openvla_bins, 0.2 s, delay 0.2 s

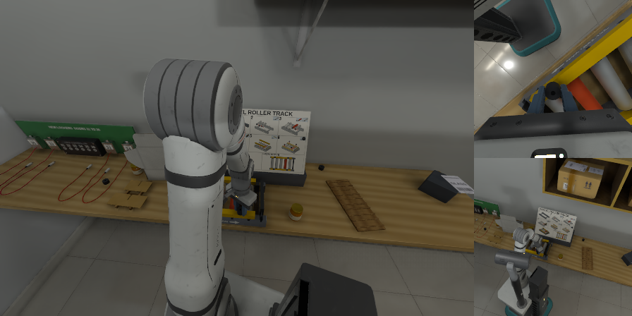R 14 207 712, 0 78 63, -75 -41 51, 28. Base. Head -70 39. Camera 698, 0 -78 -63

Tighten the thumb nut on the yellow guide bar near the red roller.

128 128 128 128 194 181 54 128 128 128 128 128
